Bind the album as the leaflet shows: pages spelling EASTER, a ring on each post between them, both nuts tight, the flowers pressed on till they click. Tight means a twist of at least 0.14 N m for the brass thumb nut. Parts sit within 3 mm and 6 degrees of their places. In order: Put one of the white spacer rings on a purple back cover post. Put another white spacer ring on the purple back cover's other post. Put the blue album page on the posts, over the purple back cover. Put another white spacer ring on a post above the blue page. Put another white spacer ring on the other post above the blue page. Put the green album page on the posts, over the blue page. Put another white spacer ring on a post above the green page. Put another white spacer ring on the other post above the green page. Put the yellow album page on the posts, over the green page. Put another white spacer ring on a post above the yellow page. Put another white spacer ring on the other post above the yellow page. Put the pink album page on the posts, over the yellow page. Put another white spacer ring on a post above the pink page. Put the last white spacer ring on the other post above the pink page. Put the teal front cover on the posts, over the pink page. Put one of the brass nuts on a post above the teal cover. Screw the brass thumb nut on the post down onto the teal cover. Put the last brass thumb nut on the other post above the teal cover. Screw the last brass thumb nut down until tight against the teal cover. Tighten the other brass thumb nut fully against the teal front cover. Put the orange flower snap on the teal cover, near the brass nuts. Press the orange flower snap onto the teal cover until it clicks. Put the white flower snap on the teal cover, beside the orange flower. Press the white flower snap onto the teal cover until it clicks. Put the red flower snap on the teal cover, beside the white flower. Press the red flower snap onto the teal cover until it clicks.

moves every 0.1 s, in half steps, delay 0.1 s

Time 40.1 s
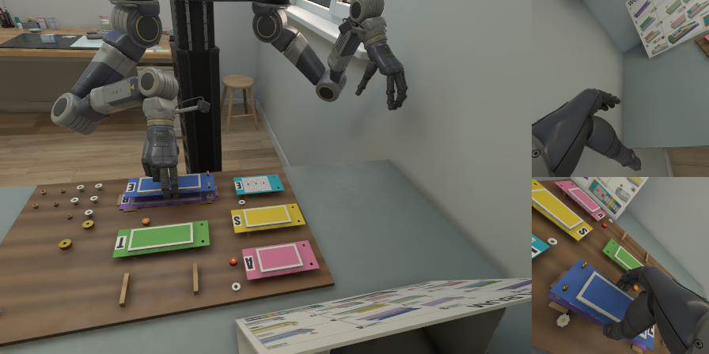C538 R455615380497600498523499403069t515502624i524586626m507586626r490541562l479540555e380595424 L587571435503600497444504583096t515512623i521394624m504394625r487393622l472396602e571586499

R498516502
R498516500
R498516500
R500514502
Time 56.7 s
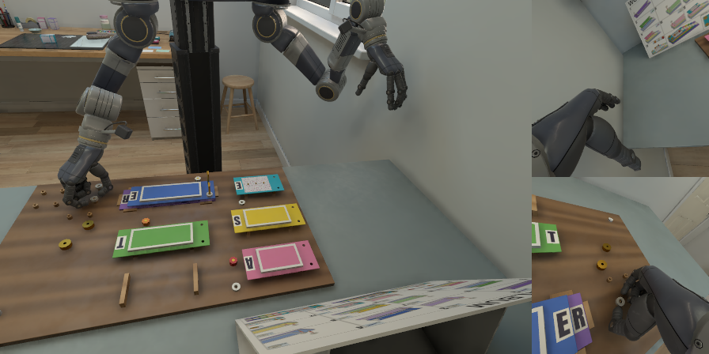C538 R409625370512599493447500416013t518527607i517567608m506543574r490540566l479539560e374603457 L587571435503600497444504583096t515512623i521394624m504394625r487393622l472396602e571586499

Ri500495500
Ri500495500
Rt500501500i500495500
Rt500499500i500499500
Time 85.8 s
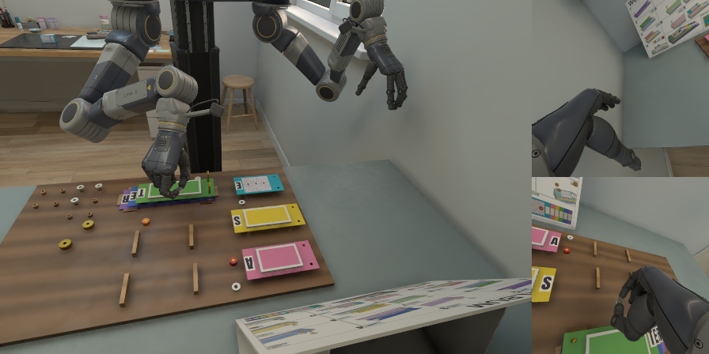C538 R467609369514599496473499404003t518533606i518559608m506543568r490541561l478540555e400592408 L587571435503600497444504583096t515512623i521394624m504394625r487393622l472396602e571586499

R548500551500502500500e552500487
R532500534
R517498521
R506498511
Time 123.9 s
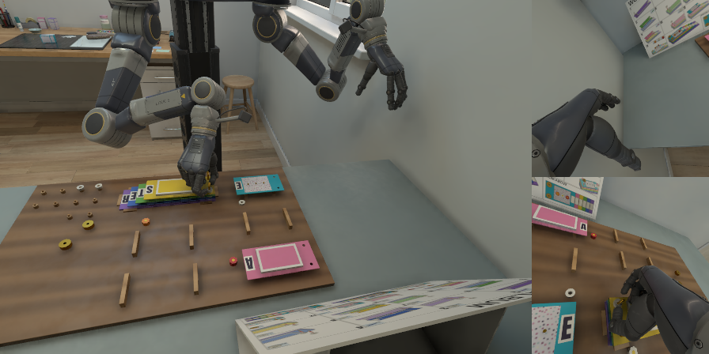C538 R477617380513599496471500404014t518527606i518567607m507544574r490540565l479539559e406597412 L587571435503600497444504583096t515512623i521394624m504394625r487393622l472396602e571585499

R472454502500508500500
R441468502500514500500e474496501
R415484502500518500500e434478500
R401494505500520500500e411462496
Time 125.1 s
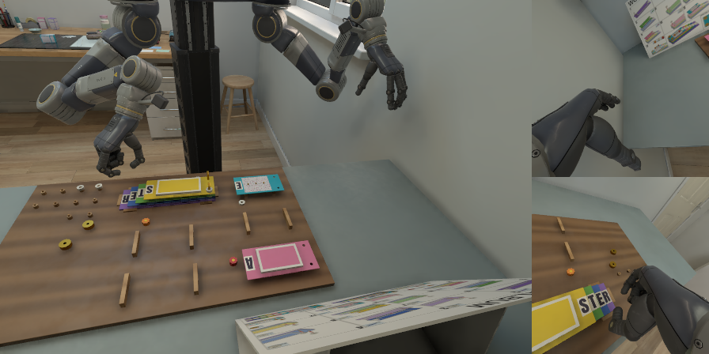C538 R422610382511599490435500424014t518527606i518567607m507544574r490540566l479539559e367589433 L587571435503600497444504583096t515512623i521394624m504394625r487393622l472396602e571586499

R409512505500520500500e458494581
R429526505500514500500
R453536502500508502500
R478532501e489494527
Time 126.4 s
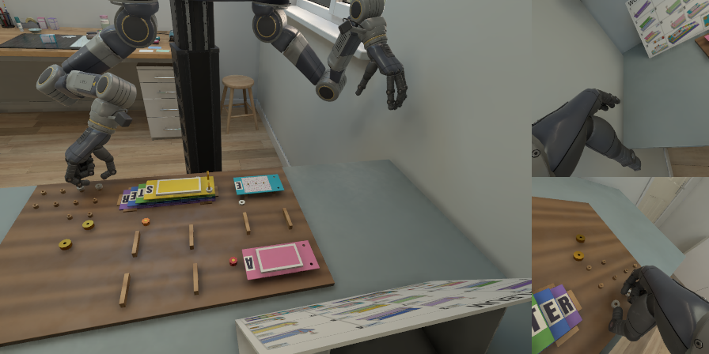C538 R406621382510599489426500433014t518527606i518567607m507544574r490540566l479539559e357585449 L587571435503600497444504583096t515512623i521394624m504394625r487393622l472396602e571586499

R498514502e492484493
R498506500e492486491
hold
hold
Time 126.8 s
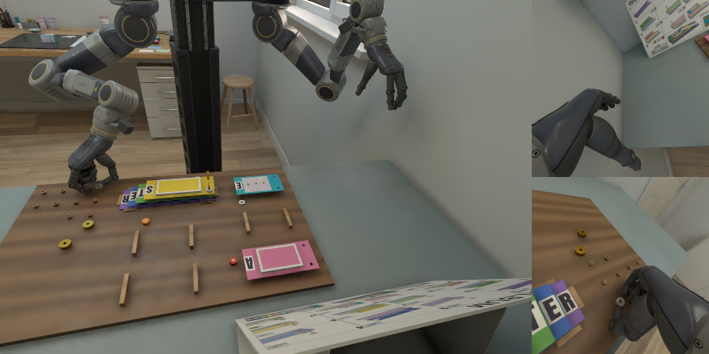C538 R406625382510599489426500433014t518527606i518567607m507544574r490540566l479539559e355582448 L587571435503600497444504583096t515512623i521394624m504394625r487393622l472396602e571586499

hold
Rt500505500i500496500
hold
Ri500496500
Ri501495500
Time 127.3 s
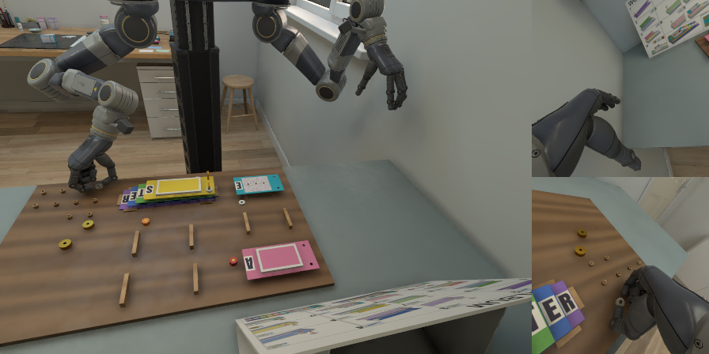C538 R406624382510599489426500433009t518530606i518565607m507544574r490540566l479539559e355581448 L587571435503600497444504583096t515512623i521394624m504394625r487393622l472396602e571586499

Rt500501500
Rt500501500i501495500
Rt500502500i500495500
Rt500503500
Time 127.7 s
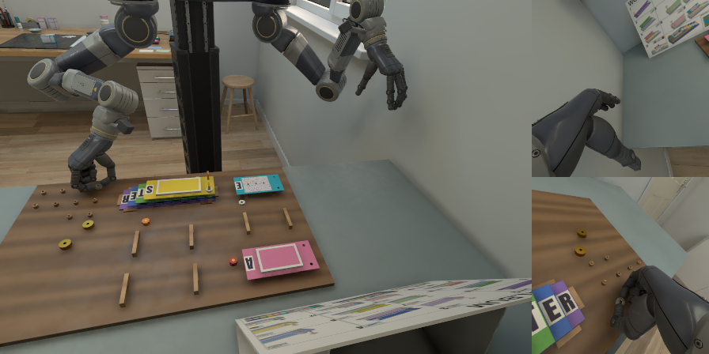C538 R406624382510599489426500433004t518532606i519559608m507544574r490540566l479539559e355581448 L587571435503600497444504583096t515512623i521394624m504394625r487393622l472396602e571586499

Rt500501499i500499499
Rm500500497r500500498l500500498
Rr500500497
Rt500503499i500497499m500500497l500500497
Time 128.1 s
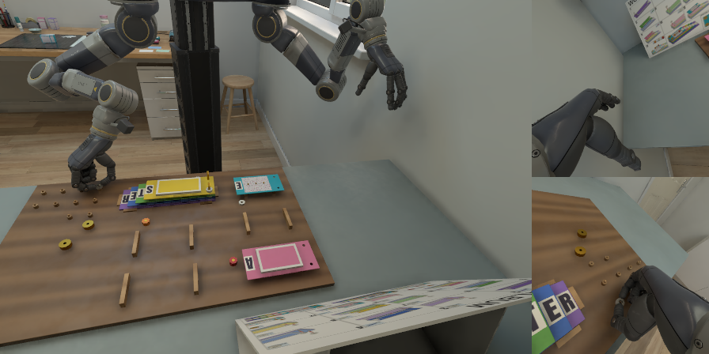C538 R406624382510599489426500433004t517533606i518559608m507544573r490540566l479539559e355581448 L587571435503600497444504583096t515512623i521394624m504394625r487393622l472396602e571586499

Rm500500497r500500497
Rl500501498
Rr499501498
hold
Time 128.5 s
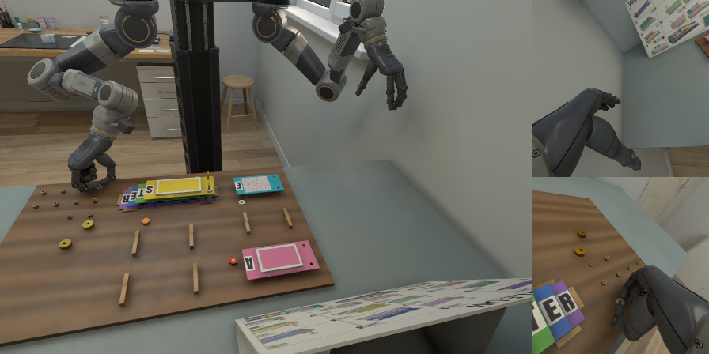C538 R406624382510599489426500433004t517533606i518559608m507544569r491540562l478540556e355581448 L587571435503600497444504583096t515512623i521394624m504394625r487393622l472396602e571586499

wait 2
R498494502e496490493
R498482502e490478484
R500464502e488468474
R505448503502498500500e494472473
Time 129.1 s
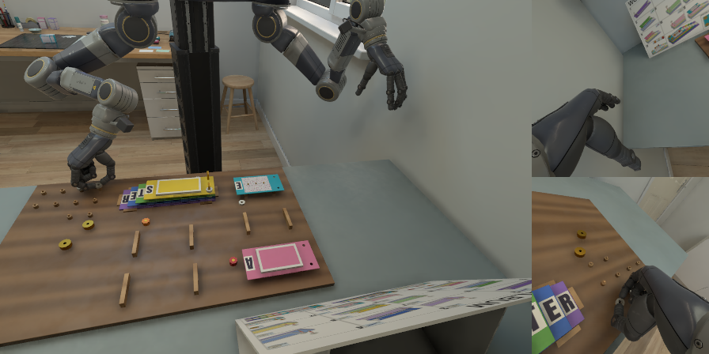C538 R406623382510599489426500433003t517533607i518559608m507544569r490541561l478540555e354579446 L587571435503600497444504583096t515512623i521394624m504394625r487393622l472396602e571586499

R526440505500492500500e506484460
R551440508500486500500e518492439
R574460513500480500500e531502426
R589484514500474500500e545508423
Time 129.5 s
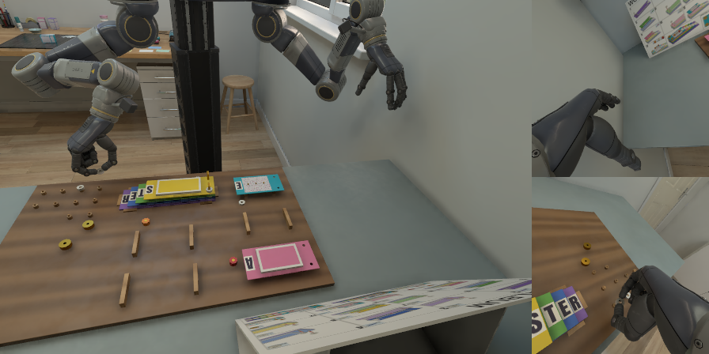C538 R412611383510599490430500429003t517533607i518559608m507544569r490541561l478540555e355575437 L587571435503600497444504583096t515512623i521394624m504394625r487393622l472396602e571586499

R595496515500474500500e552510419
R595498515500474500500
R596500517500472500500
R596500517500472500500
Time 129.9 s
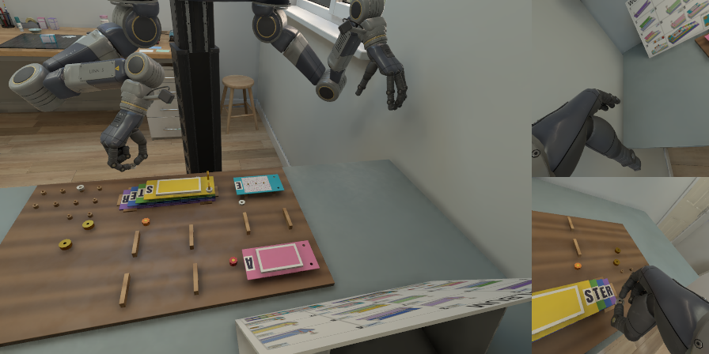C538 R432608386512599493445500416003t517533607i518559608m507544569r490541561l478540555e366577419 L587571435503600497444504583096t515512623i521394624m504394625r487393622l472396602e571586499

R593500515500472500500e573502440
R595500515500472498500e574498445
R595498515500474498500e577498451
R591498515500474500500e577498459
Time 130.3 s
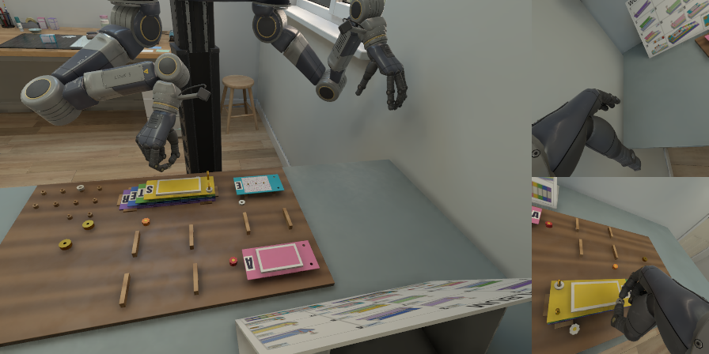C538 R454609388513599495464500407003t517533607i518559608m507544569r490541561l478540555e382578406 L587571435503600497444504583096t515512623i521394624m504394625r487393622l472396602e571586499

R579498514500476500500e565496470
R562500511500482498500e549496479
R540498508500488498500
R524498505
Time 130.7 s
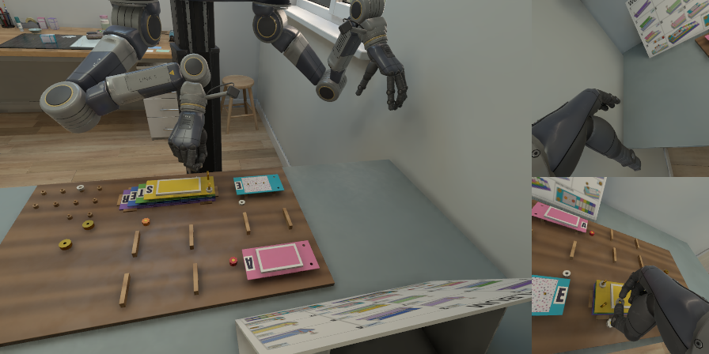C538 R471609391513599498481500402003t517533607i518559608m507544569r490541561l478540555e397577398 L587571435503600497444504583096t515512623i521394624m504394625r487393622l472396602e571586499

R509500502500498498500
R500500502
hold
hold
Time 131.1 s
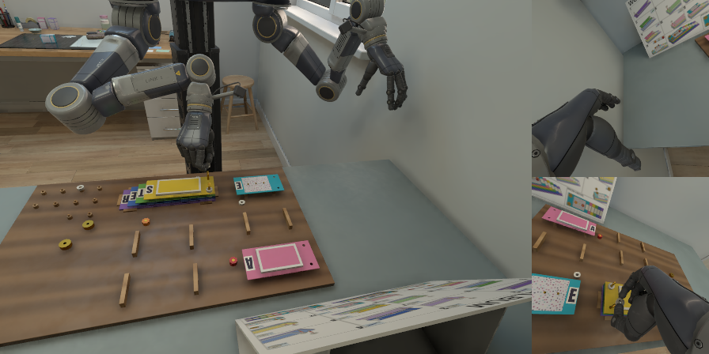C538 R475609392514599498483500401003t517533607i518559608m507544569r490541561l478540555e400577398 L587571435503600497444504583096t515512623i521394624m504394625r487393622l472396602e571586499

hold
R500510498
R500518498
R500518498
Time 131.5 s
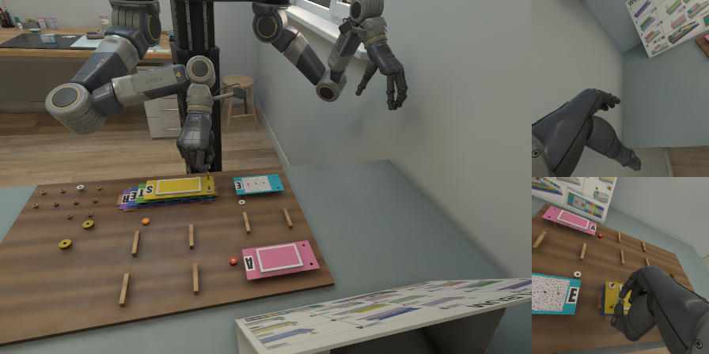C538 R475610391514599498483500401003t517533607i518559608m507544569r490541561l478540555e400578398 L587571435503600497444504583096t515512623i521394624m504394625r487393622l472396602e571586499

R500512500
R498508500
R498506500
R498506500
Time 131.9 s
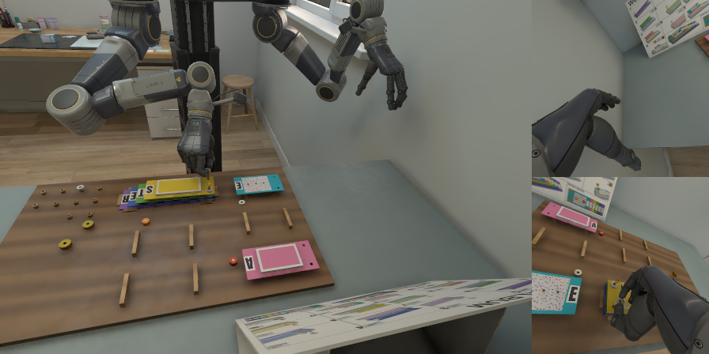C538 R475613391514599498483500401003t517533607i518559608m507544569r490541561l478540555e399579399 L587571435503600497444504583096t515512623i521394624m504394625r487393622l472396602e571586499

R498506502
R498510502
R498512500
R498518500
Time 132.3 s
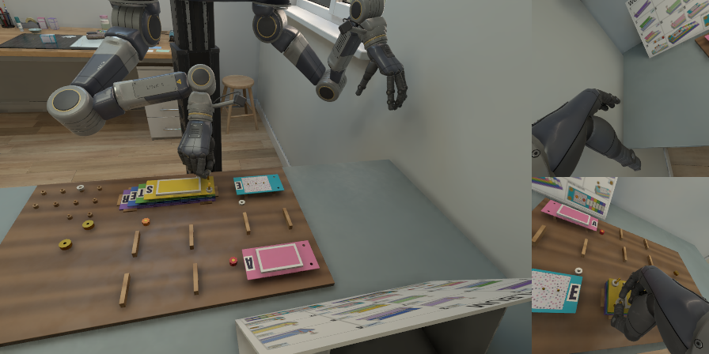C538 R475615391514599498483500401003t517533607i518559608m507544569r490541561l478540555e399580399 L587571435503600497444504583096t515512623i521394624m504394625r487393622l472396602e571586499

R498524500t500502499i500498499
R498518500t500501500i500499500
R498508500t500499500i500501500
Rt500497500i500503500
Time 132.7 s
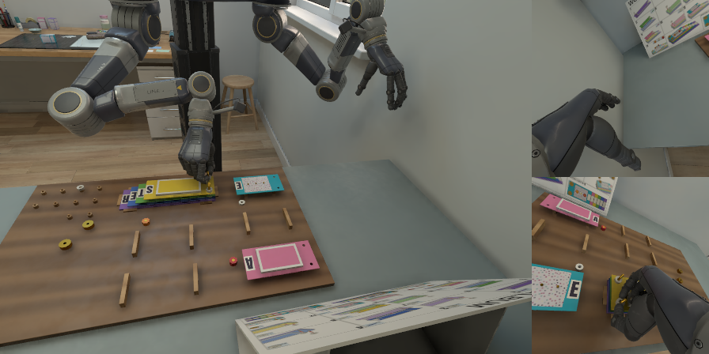C538 R475619391514599498483500401004t517533607i518559608m507544569r490541561l478540555e397581401 L587571435503600497444504583096t515512623i521394624m504394625r487393622l472396602e571586499

Rt500496500i499504500
Rt500495500i499506500
Ri499506500m500500503r500500502l500500502
Rm500500504r500499503l501499503
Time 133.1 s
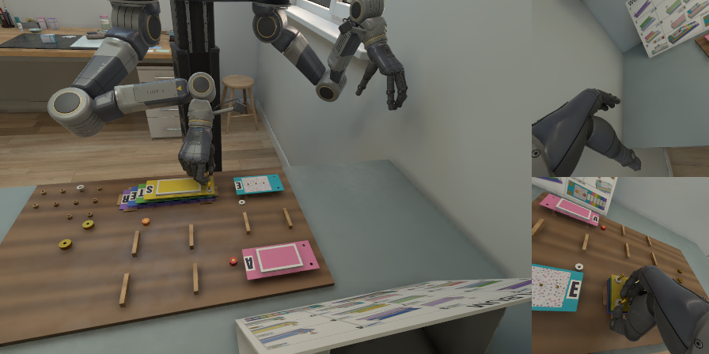C538 R475619391514599498483500401011t517528607i518564608m507544569r490541561l478540555e397581401 L587571435503600497444504583096t515512623i521394624m504394625r487393622l472396602e571586499

Rm500500504
Rr500500502l501499502
Rm500500502r500500502
R498488500l500500501e503488493
R500474500l500500501
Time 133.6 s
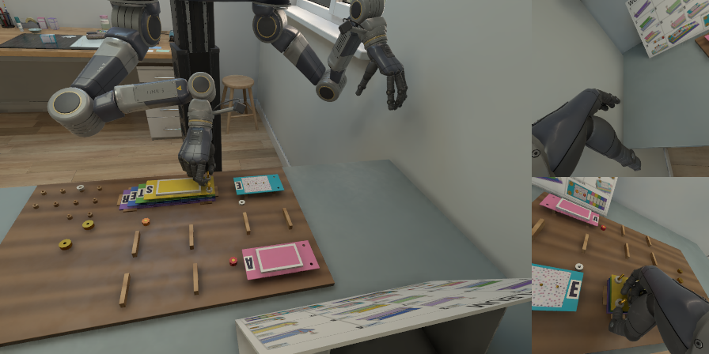C538 R475619391514599498483500401014t517527607i517567608m507544573r490540565l479539559e397581401 L587571435503600497444504583096t515512623i521394624m504394625r487393622l472396602e571586499

R507462492498496502500
R518456480500492502500
R536468456501490504500
R554484437501488504500e536470476
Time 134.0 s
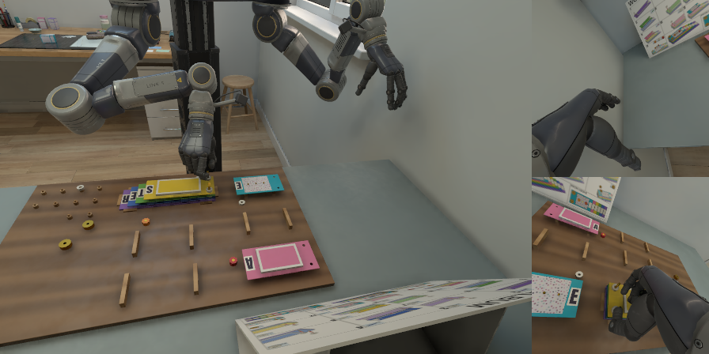C538 R477611389513599498486500401014t517527607i517567608m507544574r490540566l479539560e400577398 L587571435503600497444504583096t515512623i521394624m504394625r487393622l472396602e570585499

R562494427501486504500e540468477
R562496426499486504500e541472481
R560498426499486504500e543472483
R560498426499486504500e546476486
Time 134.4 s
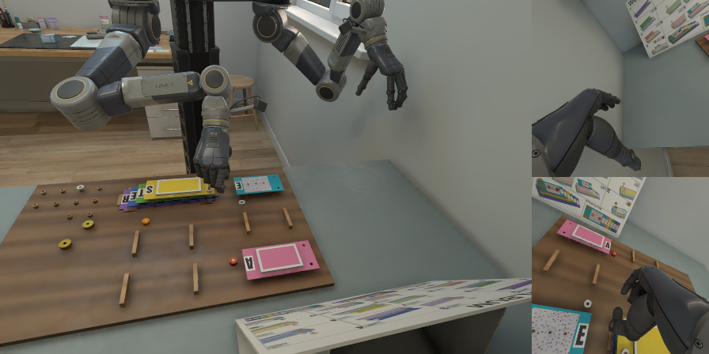C538 R489610373509600500496500400014t517527607i517567608m507544574r490540566l479539560e408571393 L587571435503600497444504583096t515512623i521394624m504394625r487393622l472396602e570585499

R562498426498486502500e551478489
R562500427498484502500e554478493
R562498426498484502500e558478496
R562498426497486505500e566478500
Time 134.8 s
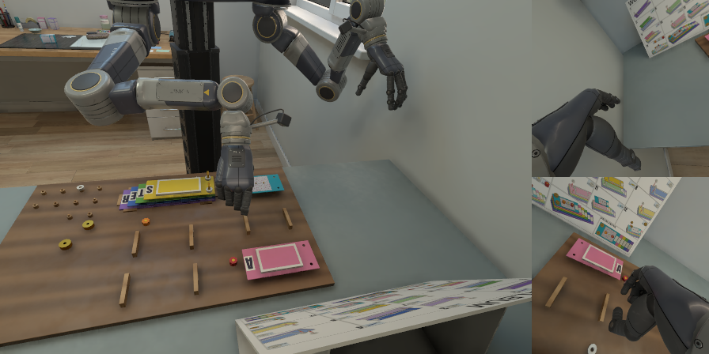C538 R503610357505600501507501400014t517527607i517567608m507544574r490540566l479539560e420565390 L587571435503600497444504583096t515512623i521394624m504394625r487393622l472396602e571586499

R560500426497486505500e572476503
R558500428497486503500e575476509
R550502438497488503500
R537506453496490501500
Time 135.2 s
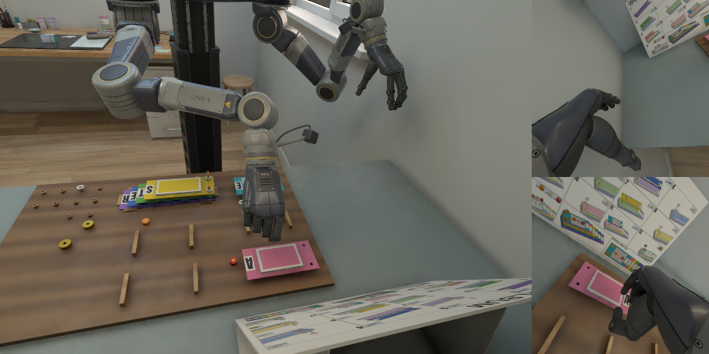C538 R517610341501600501518501402014t517527607i517567608m507544574r490540566l479539560e435560391 L587571435503600497444504583096t515512623i521394624m504394625r487393622l472396602e571586499

R519512473498494500500
R506514489
hold
hold
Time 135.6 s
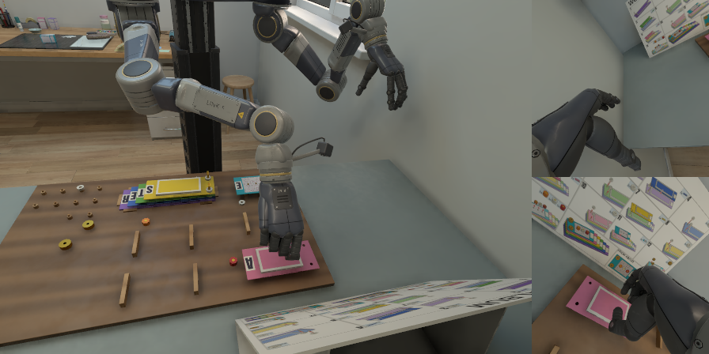C538 R522612334500600501523501403014t517527607i517567608m507544574r490540566l479539560e444559393 L587571435503600497444504583096t515512623i521394624m504394625r487393622l472396602e571586499

R496500501
hold
hold
hold
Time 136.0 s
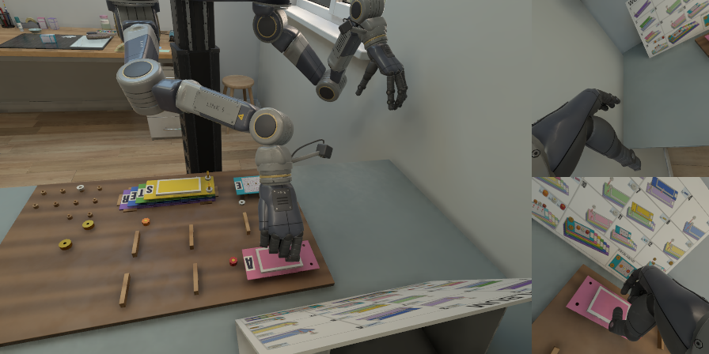C538 R522612333500600500523500403014t517527607i517567608m507544574r490540566l479539560e444559393 L587571435503600497444504583096t515512623i521394624m504394625r487393622l472396602e571586499

Rt500500501i500501502
Rt501494508i500509510m499501511
Rt500481517i502523517m498514535
Rt499469516i502533513m499537547
Rt498469508i505527505m501557537
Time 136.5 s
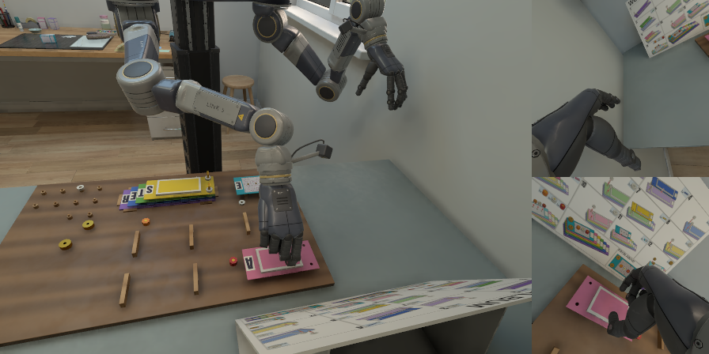C538 R522612333500600500523500403050t518509623i518591625m505556609r490540566l479539560e444559393 L587571435503600497444504583096t515512623i521394624m504394625r487393622l472396602e571586499

Rt498479499i506514499m502544516
Rt498491498i504504499m501527502
Rt499497499m500512499
hold
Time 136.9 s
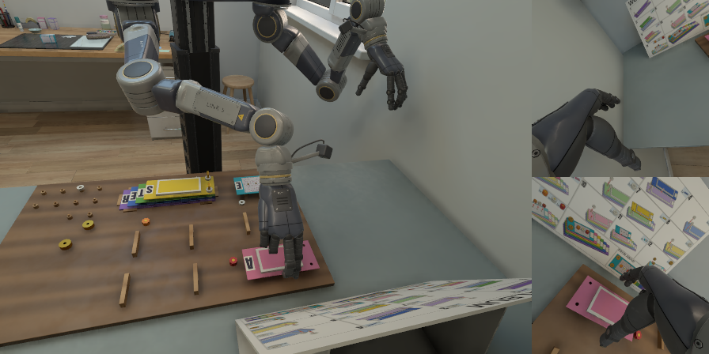C538 R522612333500600500523500403096t515488623i523605624m506602625r490540566l479539560e444559393 L587571435503600497444504583096t515512623i521394624m504394625r487393622l472396602e571586499

Rm500503500
R497504503t500507501i500492501m500494500
R497514503500498500500t500510501m500494500
R497522503t500508501i500493501m500495500
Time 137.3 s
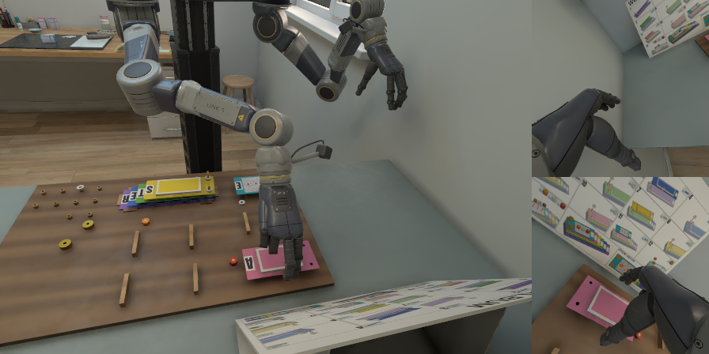C538 R522613334500600500523500403095t515492624i523600625m506603625r490540566l479539560e444559393 L587571435503600497444504583096t515512623i521394624m504394625r487393622l472396602e571586499

R497524503t500504500m500494500
R498522502t500504501i500497501m500497501l500500499
R498520500t500501500i500499500m500497500l501500500
R496516501
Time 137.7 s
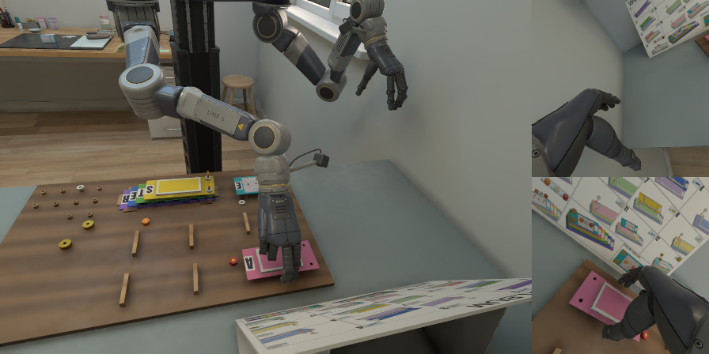C538 R522619334500600500523500403083t515499625i523595626m506597626r490540566l478539559e444562394 L587571435503600497444504583096t515512623i521394624m504394625r487393622l472396602e571586499

R497510503
Rt500499500
hold
Rt500504500i500497500m500496500
Ri500496500m500495500
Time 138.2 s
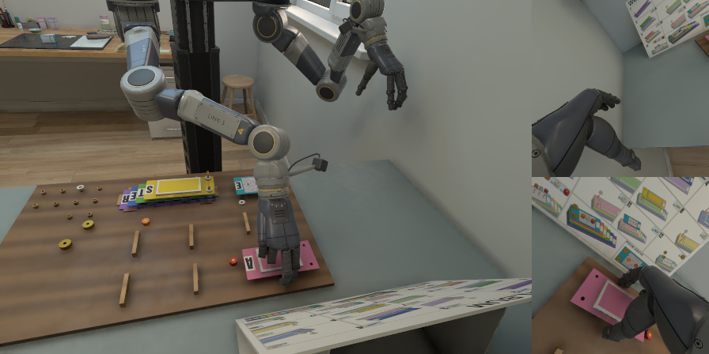C538 R522621334500600500523500403083t515498624i523596626m506596625r490540566l479539559e444563395 L587571435503600497444504583096t515512623i521394624m504394625r487393622l472396602e571586499

Rt500504500m500495500
Rt500504500i501496500m500495500
Rt500505500i501496500m500495500
Ri500496500m500495500
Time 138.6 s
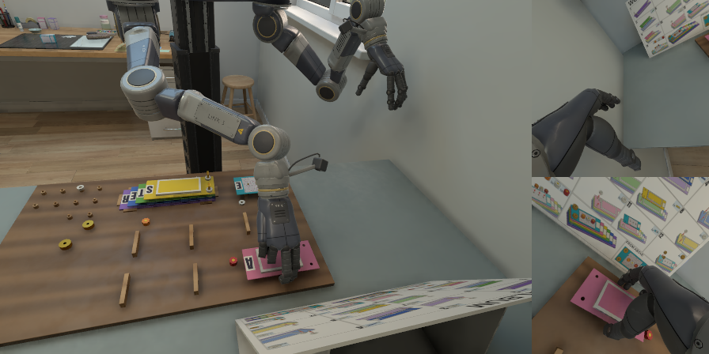C538 R522621334500600500523500403072t515503624i524590626m506590625r490540566l479539559e444563395 L587571435503600497444504583096t515512623i521394624m504394625r487393622l472396602e571586499

Rt500499500i500496500m501500500
Rt500503500i499500500m500499500
Rt500506500m500498500r500501498l500500498
Rr500500497
